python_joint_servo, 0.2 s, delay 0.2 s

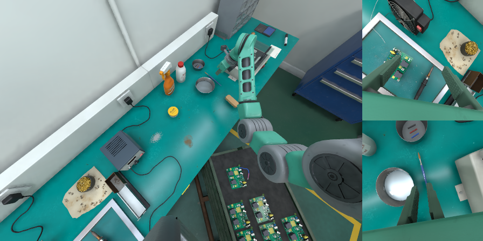R joints 46 9 29 74 150 120 -77, 433 -621 834, 31 -4 -95, -13 -99 0, 20. L joints 39 -38 50 112 143 124 -54, 328 470 908, 38 18 -91, 44 -90 0, 104. Torso joints 244. Base. Camera 238 -43 1441, 24 -27 -93, -75 -66 0
right.servo_j([0.806, 0.152, 0.504, 1.286, 2.625, 2.089, -1.339])
right.gripper.move(0.020)
left.servo_j([0.684, -0.665, 0.874, 1.955, 2.488, 2.161, -0.947])
left.gripper.move(0.104)
torso.move(0.244)
base.move(0.000, 0.000, 0.000)

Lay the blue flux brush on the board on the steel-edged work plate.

right.servo_j([0.807, 0.154, 0.504, 1.285, 2.625, 2.088, -1.339])
left.servo_j([0.683, -0.666, 0.873, 1.956, 2.489, 2.160, -0.945])
base.move(0.005, -0.014, 0.000)
